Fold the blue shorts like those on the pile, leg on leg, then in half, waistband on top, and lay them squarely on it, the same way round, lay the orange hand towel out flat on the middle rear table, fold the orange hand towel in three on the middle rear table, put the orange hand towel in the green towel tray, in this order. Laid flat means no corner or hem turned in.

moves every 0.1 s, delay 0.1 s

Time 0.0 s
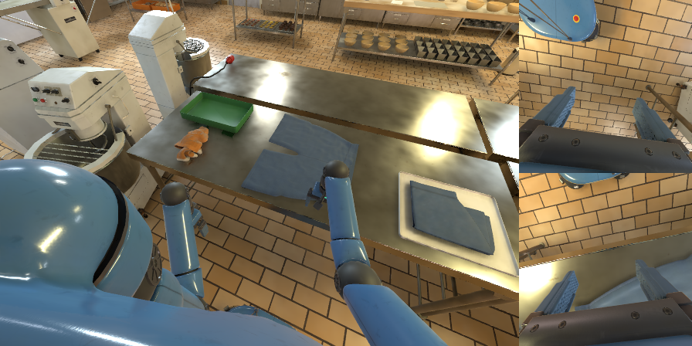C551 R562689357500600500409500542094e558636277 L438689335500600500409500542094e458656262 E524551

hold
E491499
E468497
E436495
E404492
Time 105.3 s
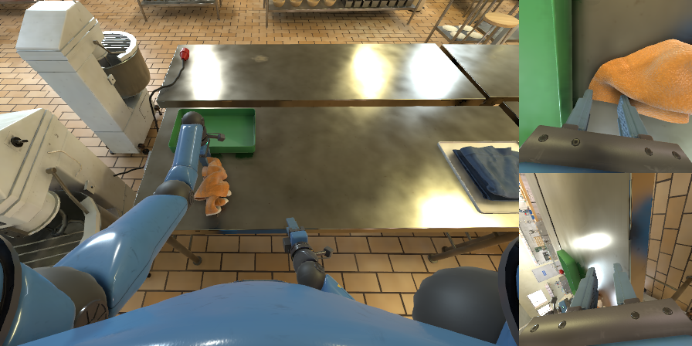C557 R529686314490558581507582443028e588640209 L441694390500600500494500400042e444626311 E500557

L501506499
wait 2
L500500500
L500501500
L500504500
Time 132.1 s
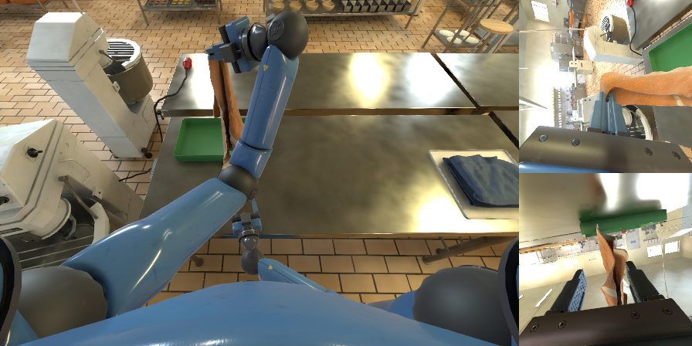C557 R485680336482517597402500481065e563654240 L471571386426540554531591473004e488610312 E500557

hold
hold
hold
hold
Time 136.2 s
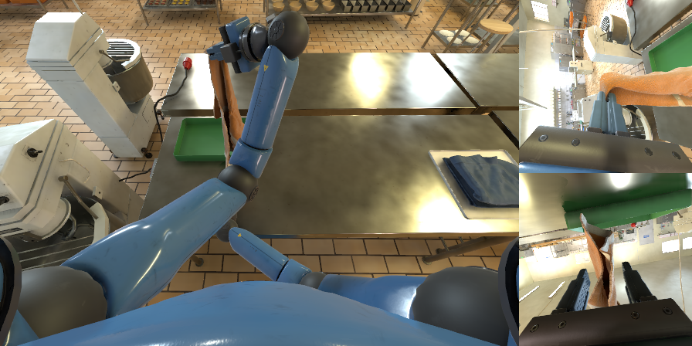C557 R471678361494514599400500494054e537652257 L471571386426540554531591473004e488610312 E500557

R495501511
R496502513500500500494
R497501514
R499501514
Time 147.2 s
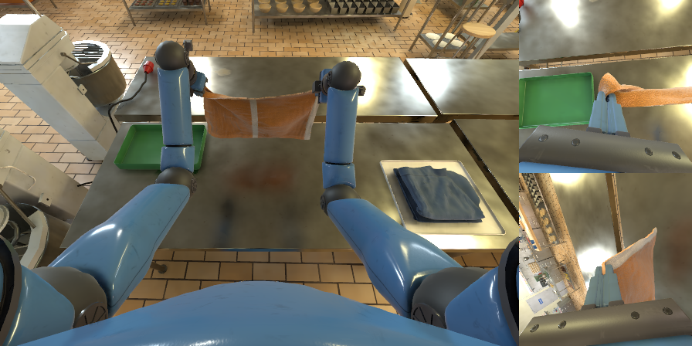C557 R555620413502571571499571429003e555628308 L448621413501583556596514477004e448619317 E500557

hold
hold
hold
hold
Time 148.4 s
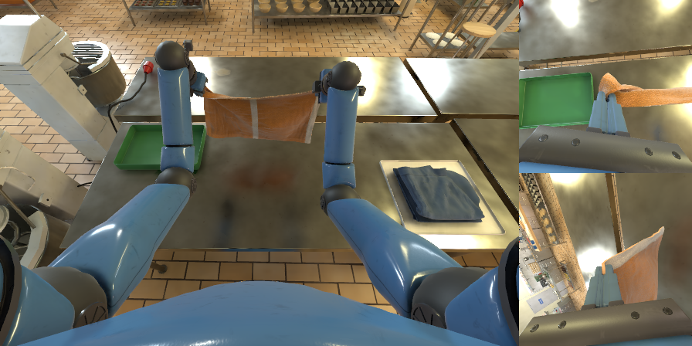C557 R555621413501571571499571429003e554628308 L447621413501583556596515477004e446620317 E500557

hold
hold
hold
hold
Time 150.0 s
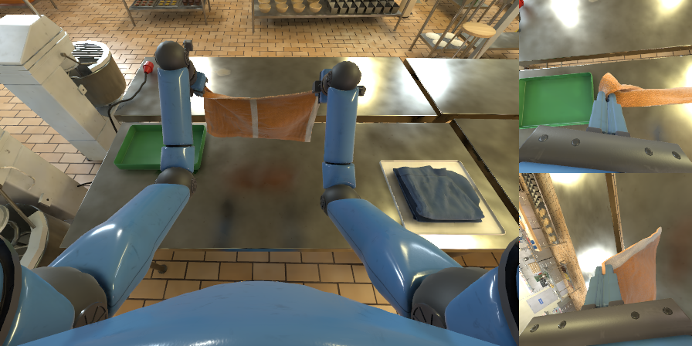C557 R555621413501571571499571429003e554628308 L447621413501583556596515477004e447620317 E500557

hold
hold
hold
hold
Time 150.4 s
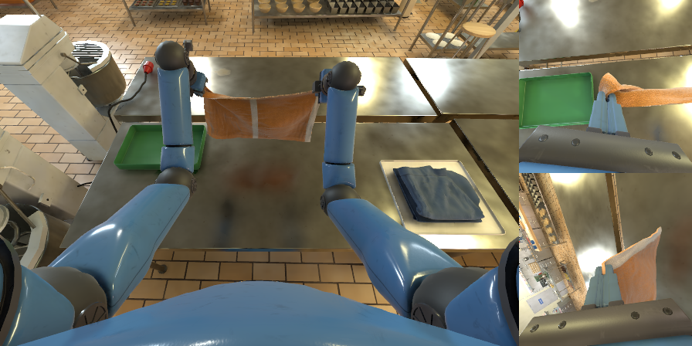C557 R555621413501571571499571429003e554628308 L447621413501583556596515477004e447620317 E500557

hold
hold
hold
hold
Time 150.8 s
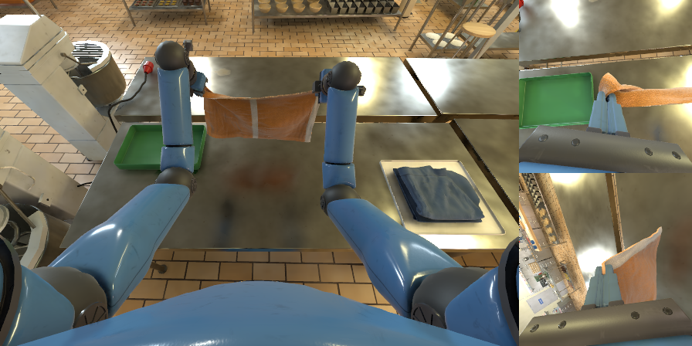C557 R555621413501571571499571429003e554628308 L447621413501583556596515477004e447620317 E500557

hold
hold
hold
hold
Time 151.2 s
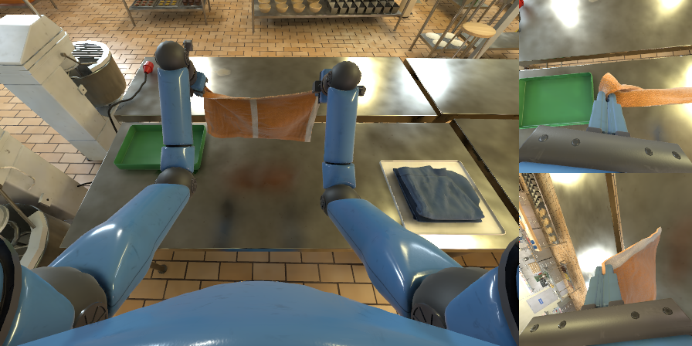C557 R555621413501571571499571429003e554628308 L447621413501583556596515477004e447620317 E500557

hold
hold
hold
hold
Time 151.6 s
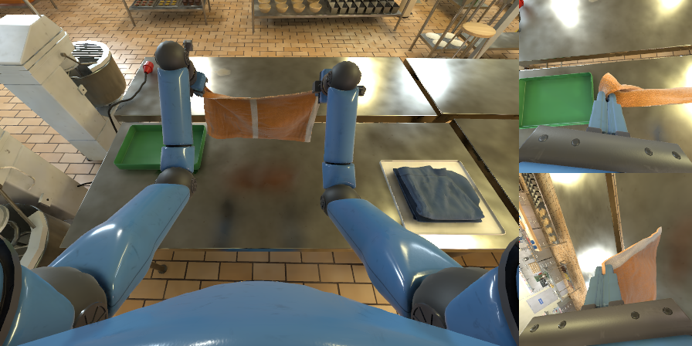C557 R555621413501571571499571429003e554628308 L447621413501583556596515477004e447620317 E500557

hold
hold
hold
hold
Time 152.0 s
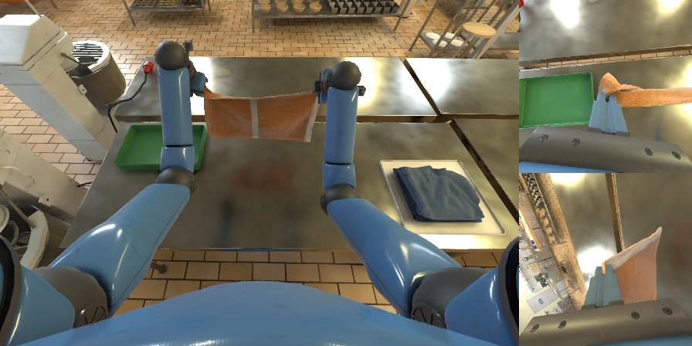C557 R555621413501571571499571429003e554628308 L447621413501583556596515477004e447620317 E500557

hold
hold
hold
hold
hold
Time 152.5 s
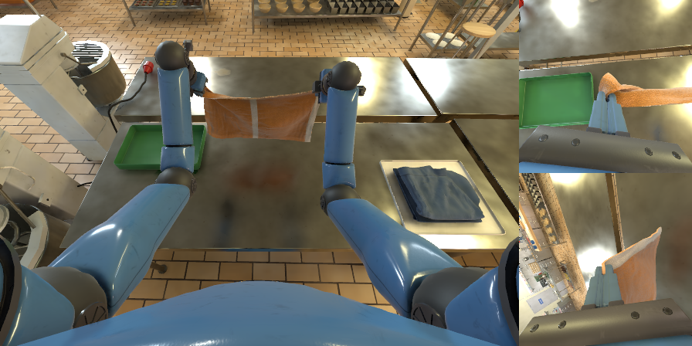C557 R555621413501571571499571429003e554628308 L447621413501583556596515477004e447620317 E500557

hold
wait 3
B500497500
B498488500
B495476500
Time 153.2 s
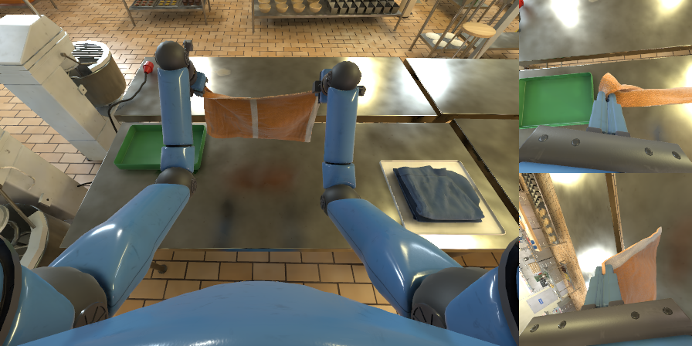C557 R555621413501571571499571429003e555628308 L448621413501583556596514477004e447620317 E500557

B493466500
B493463500
B495467500
B497479500
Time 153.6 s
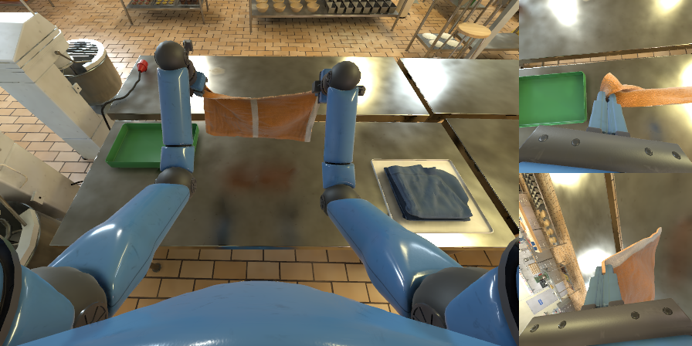C557 R555621413502571571499571429003e555628308 L448621413501583556596514477004e448619316 E500557

hold
hold
hold
hold
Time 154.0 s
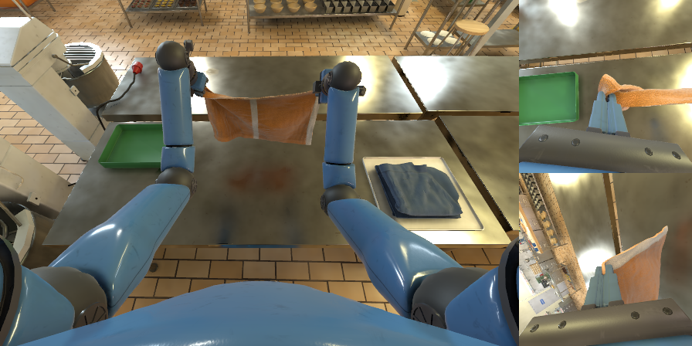C557 R554621413501570571498571430003e552628309 L447620413500583556596515477004e444620317 E500557

hold
hold
hold
hold
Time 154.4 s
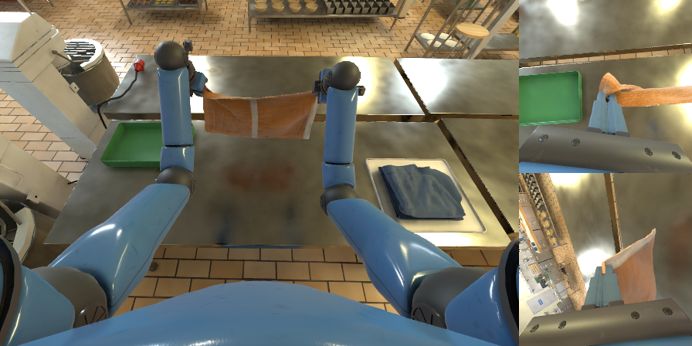C557 R555620413502571571499571429003e555628308 L448621413501583556596514477004e448620317 E500557

hold
hold
B500500500
hold
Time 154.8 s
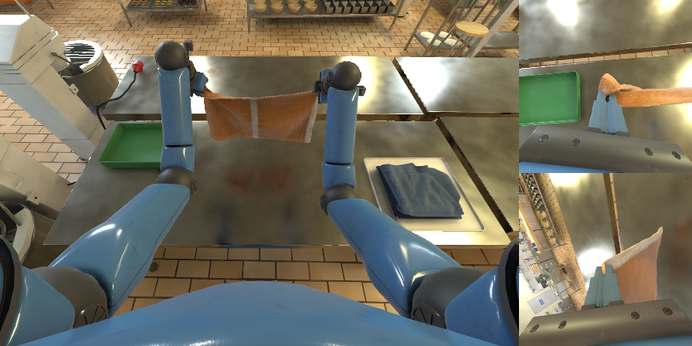C557 R555621413501571571499571429003e554628308 L447621413501583556596515477004e447620317 E500557

hold
L505498499
hold
hold
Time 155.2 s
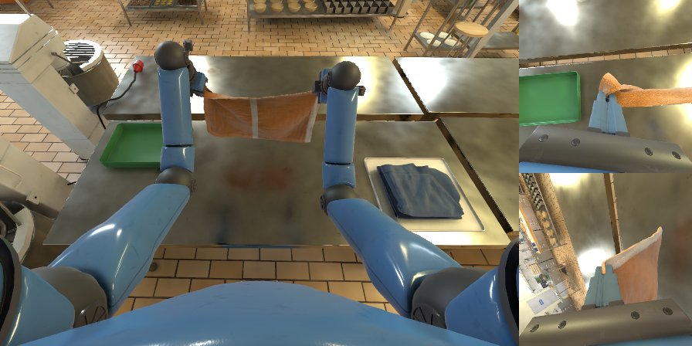C557 R555621413501571571499571429003e554628309 L447620413501583556596515477004e446619317 E500557

R497504500 L496505499
R495511499 L494512499498500499500
R495516498 L494517498497499499500
R496518497501500500500 L495519497497499499500
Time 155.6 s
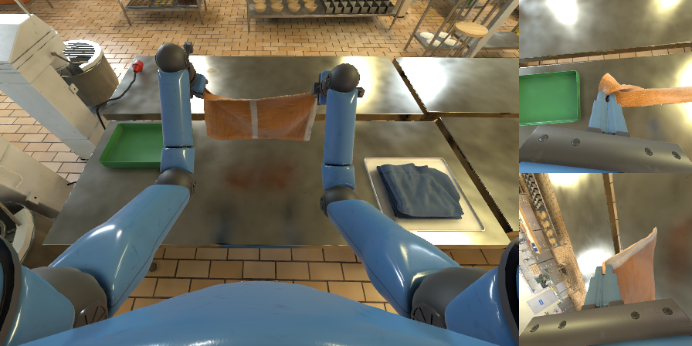C557 R555623413501571571499571429003e554629307 L447623413501584554596514476004e447620316 E500557

R496520496 L496520496
R496521495 L496520494497500500500
R495522493501499500500 L495522493496499499500
R495523492 L494524492496499499500
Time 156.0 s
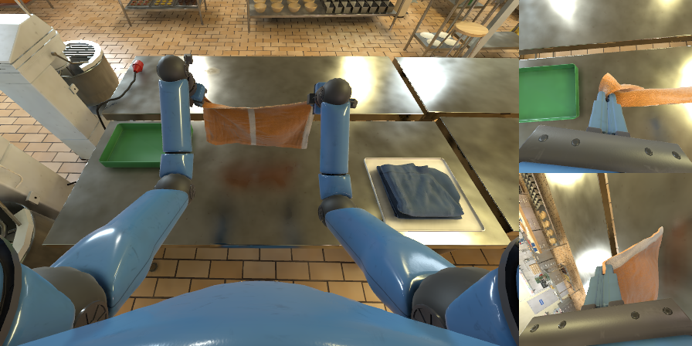C557 R552632412501570571499571430003e553634302 L445632412501586551596512476004e445623314 E500557

R496524491 L496525491497499499500
R498524490 L498525490497499499500
R500526487501500499500 L499525486496499499500
R500527483 L500527482495500500500
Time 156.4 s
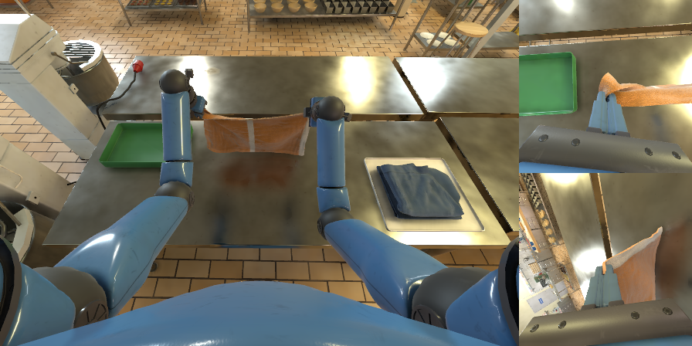C557 R551643408501569572499572431003e553639295 L443643408502589546597510477004e445627310 E500557

R500528478501500500500 L500528477495500500500
R500528474 L500528473495499500500
R499529470501499500500 L499529469495499500500
R499529467 L499529466495499499500
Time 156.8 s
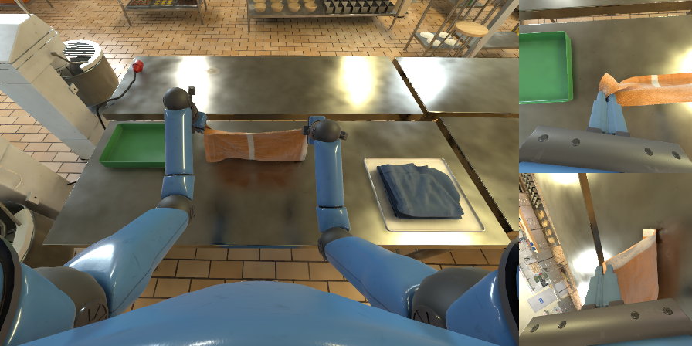C557 R551655399501569573499573431003e553646282 L443656398501592540597508478004e445634302 E500557

R499529465 L499529464495499499500
R499529464501500500500 L499529463495499500500
R499529465 L499529464494499500500
R499529466501499499500 L499528465494500500500
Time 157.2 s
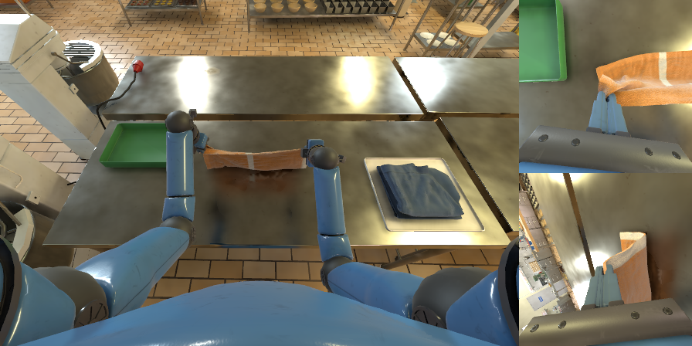C557 R550668384500568574500574432003e554652264 L442669383501594533597506478004e445643289 E500557

R499528467 L499527466495500500500
R500527468501500500500 L499527467495499500500
R500527469 L499527468494499499500
R499526470 L499527468494499499500
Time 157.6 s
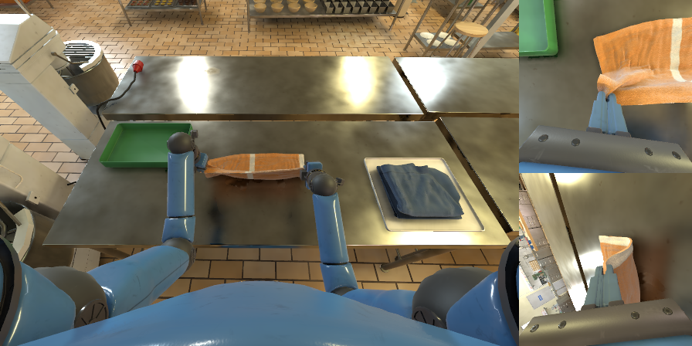C557 R550681369500567574500574433003e554654247 L442681368501597525598505478004e445648277 E500557

R499525471 L499526469495499500500
R499525470 L499525469495499500500
R499523470501500500500 L499523470495499500500
R499521472 L499521471495500500500
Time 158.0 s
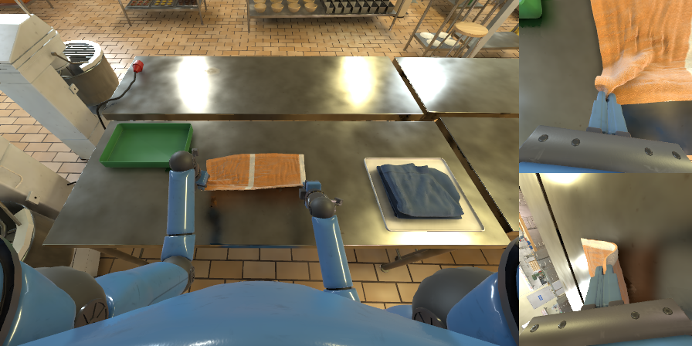C557 R549692356500567575500575433003e556653233 L441693354501599517598503479004e445652266 E500557

R499518473 L500519472495500500500
R500516473 L500517472495499500500
R500514474501500500500 L499514473496499500500
R499513475 L499513475496499499500
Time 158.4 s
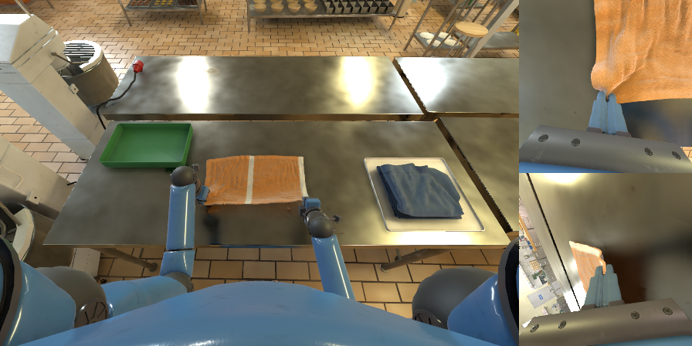C557 R549701344500566575500575434003e557651221 L441702342500600510598502480004e446653257 E500557

R499511476 L500511477
R500510477 L500510478497500500500
R500509479 L499509478497500500500
R500507481 L499508480497499500500
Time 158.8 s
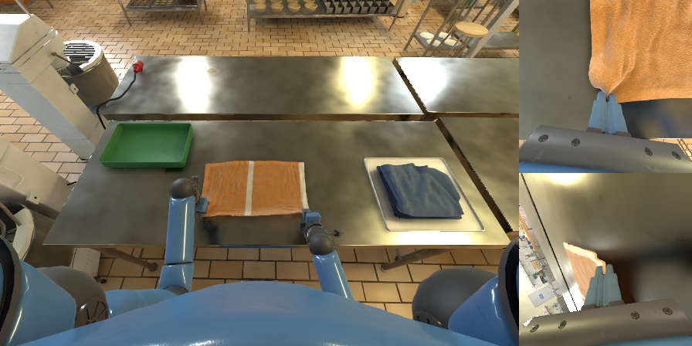C557 R549706333500565576500576435003e559648212 L441707331501600505598500481004e446654249 E500557

R500506482501500499500 L500507482498499500500
R499506482 L500507482498500500500
R499505484 L499506484498500500500
R500503485 L499504486498499500500
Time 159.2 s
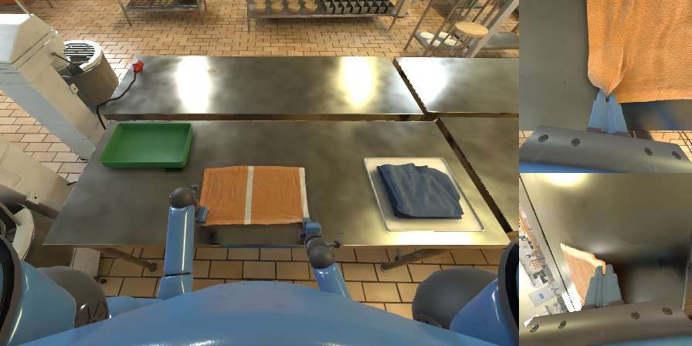C557 R549709325501565576500576435003e562645206 L441710323501600502598500481004e447654242 E500557

R500502490 L500502490
hold
hold
hold
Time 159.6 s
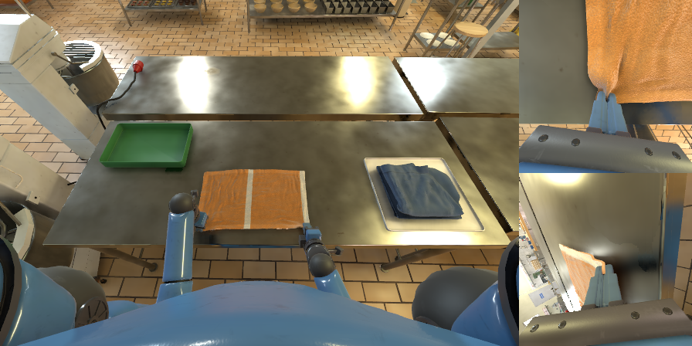C557 R548710321501565576500576435003e563643203 L440711319500600500598500482004e447654239 E500557

hold
hold
L500503499
R500499499500500500511 L500506499500500500510
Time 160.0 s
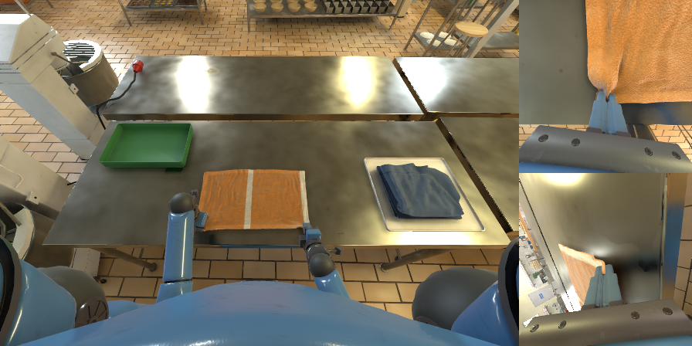C557 R548710321501565576500576435003e563643203 L440712318500600500598500482004e447654239 E500557

L498505500
R500499500500500500520 L496503500500500500519
R500499501 L495503500
L494502500499500500524
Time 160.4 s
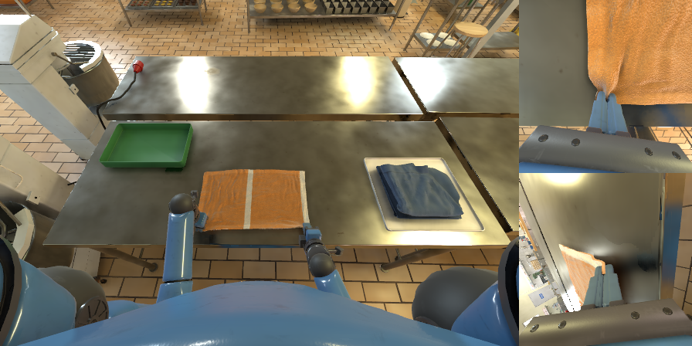C557 R548710321501565576500576435010e563643203 L439713319500600500598500482009e447654239 E500557

L494500501
R500499499 L495501500500500500510
R500499492 L495500500
R499500485 L496500499
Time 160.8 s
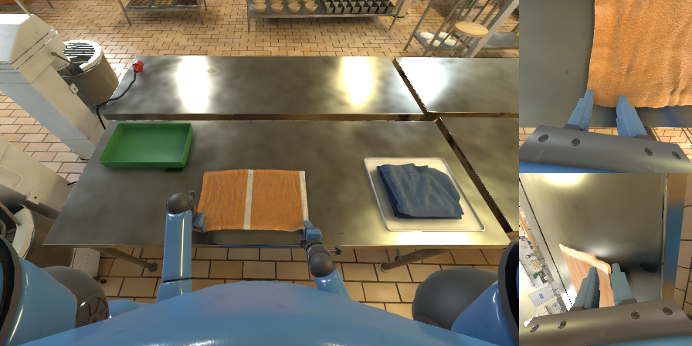C557 R549709321501565576500576435023e563643202 L437713319500600500598500482042e448654239 E500557

R499499478
R500497475 L499499500
R500491479 L499493500
R499485487 L499485499
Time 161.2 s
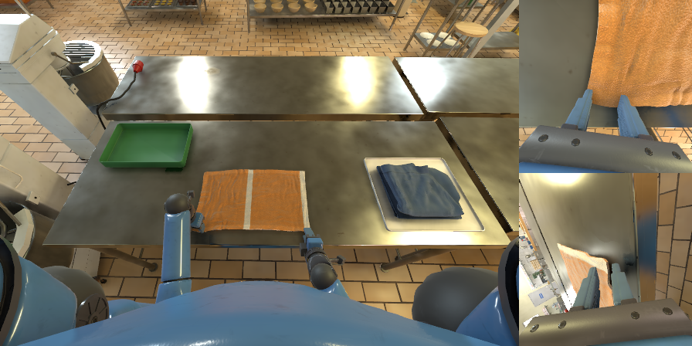C557 R548709312501565576500576435023e569639197 L436713319500600500598500482043e448654240 E500557

R499478494 L496476498
R500474498 L492470496
R500474500 L490469494
R500478500 L490473492
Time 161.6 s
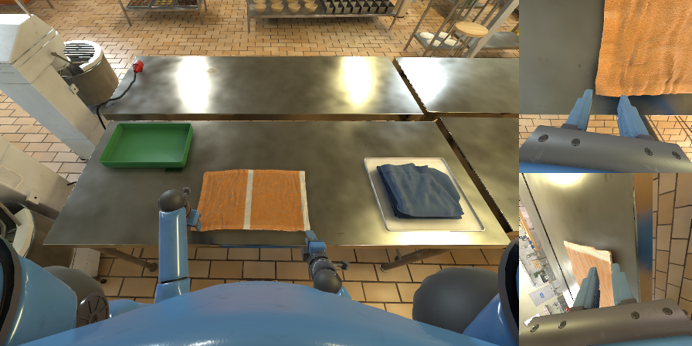C557 R548700308501565576500576435023e574635193 L434703318500600500598500482043e448654239 E500557

R500487501 L494484494
L498495498
hold
L500500501
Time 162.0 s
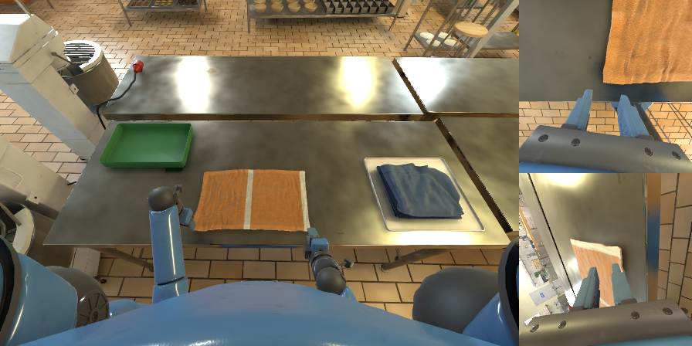C557 R548694308501565576500576435023e574634192 L432696315500600500598500482043e448654239 E500557

R500500500
hold
L500500500
hold
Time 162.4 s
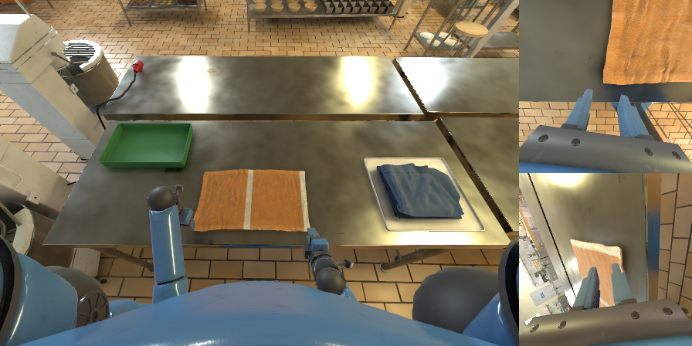C557 R548694308501565576500576435023e574634191 L432696315500600500598500482043e448654239 E500557

hold
B500502498
B499508494
B499517488
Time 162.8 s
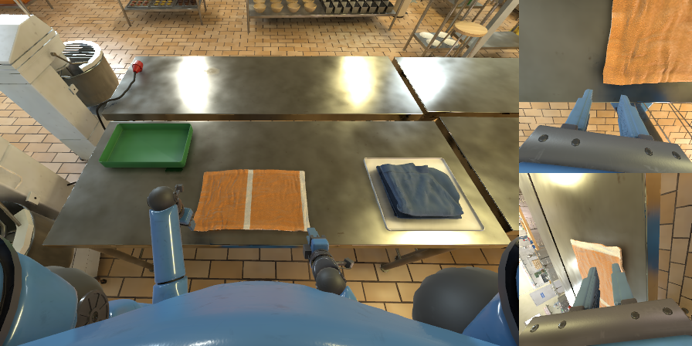C557 R548694308501565576500576435023e574634192 L431696316500600500598500482043e448654239 E500557

B499526482
L496501500 B498534477
B498541473
B498545469
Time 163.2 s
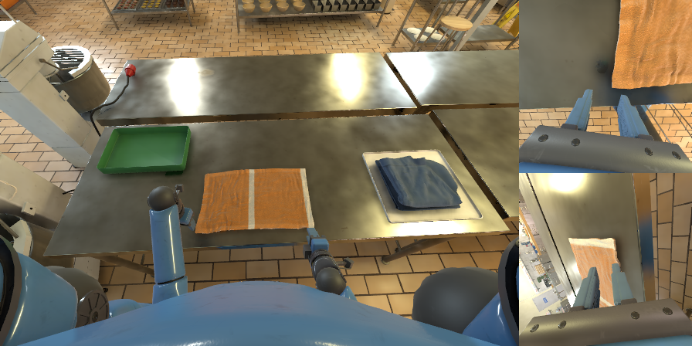C557 R548694308501565576500576435023e576634192 L431696316500600500598500482043e449654239 E500557

B498548466
B498549464
B498550464
B498548466
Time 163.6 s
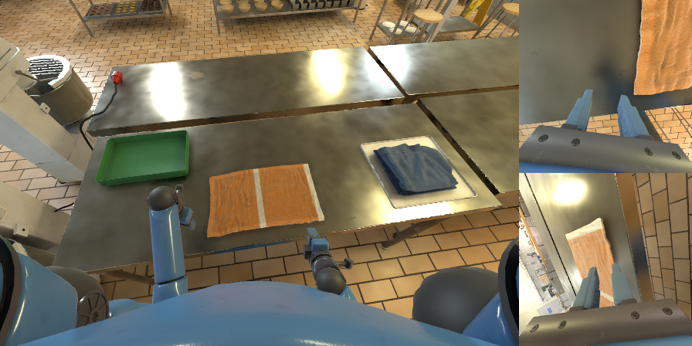C557 R548694308501565576500576435023e578634193 L432696316500600500598500482043e451654239 E500557

B498545469
B498540471
B498535475
B499527481
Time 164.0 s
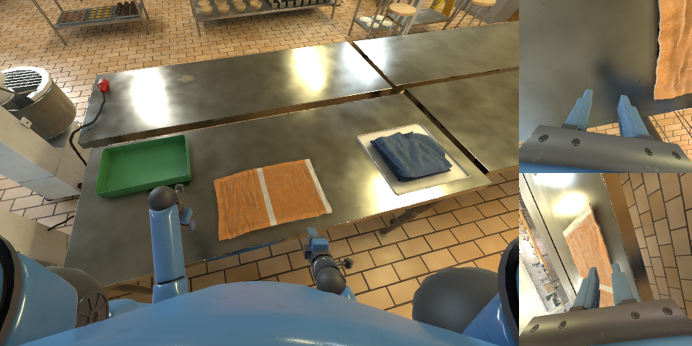C557 R549694308501565576500576435023e578634192 L432696316500600500598500482043e451654239 E500557

B499519486
B499510492
hold
hold
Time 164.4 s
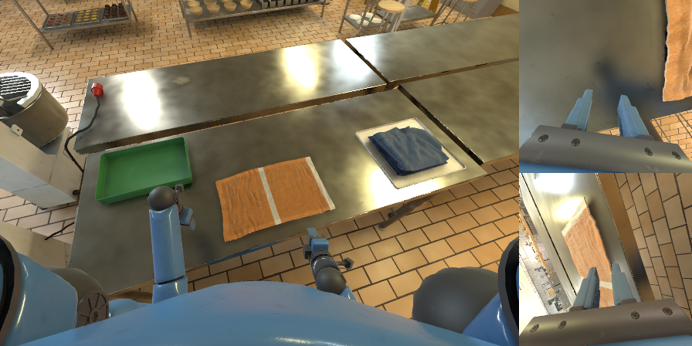C557 R549694308501565576500576435023e576634191 L432696316500600500598500482043e449654239 E500557

hold
hold
hold
hold
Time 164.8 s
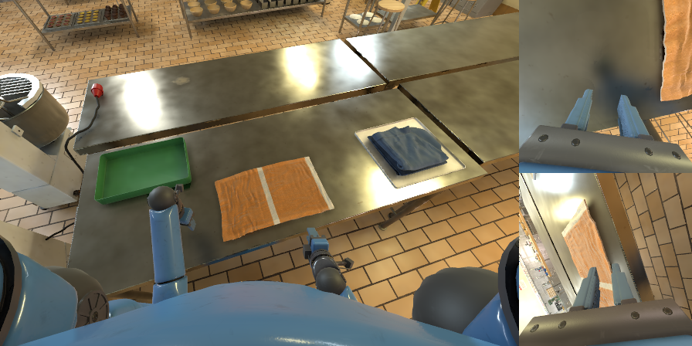C557 R548694308501565576500576435023e574634191 L431696316500600500598500482043e447654239 E500557

R494499503498502503500 L503498507501508500500
R490498507495505507504 L508496514501516501500
R489498509494506508500 L510496517501518502500
R490499509495506508506 L511496517502518502503
